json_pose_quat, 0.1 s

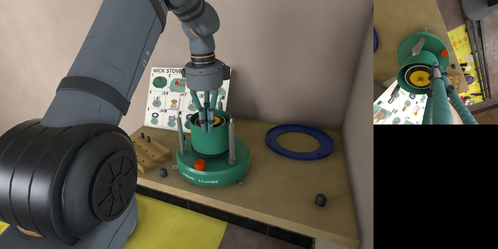R 666 104 189, 3 2 -100, -96 -26 -3, 5. Base. Camera 117 -145 523, 77 45 -46, 45 -89 -11
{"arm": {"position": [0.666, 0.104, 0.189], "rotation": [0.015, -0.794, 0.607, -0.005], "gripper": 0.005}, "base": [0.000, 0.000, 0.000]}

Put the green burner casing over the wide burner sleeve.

{"arm": {"position": [0.666, 0.104, 0.188], "rotation": [0.017, -0.794, 0.607, -0.006], "gripper": 0.000}}
